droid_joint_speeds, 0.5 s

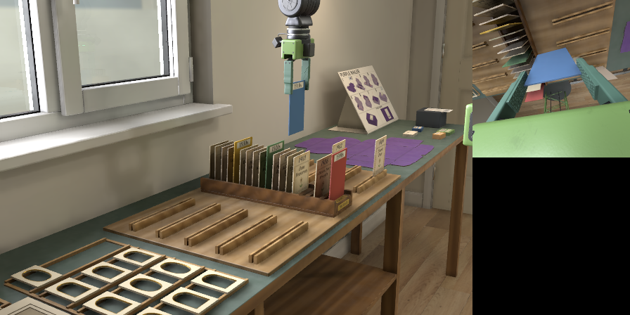R joints -4 38 119 -1 22 -8, 753 42 301, 2 -1 -100, 22 -98 1, 89. Torso joints 816. Camera -266 1244 489, 71 -66 -24, -69 -73 -2

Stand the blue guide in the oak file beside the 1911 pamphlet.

[-0.25, -0.11, 0.36, 0.01, -0.26, 0.24, 0.17, 0.000]
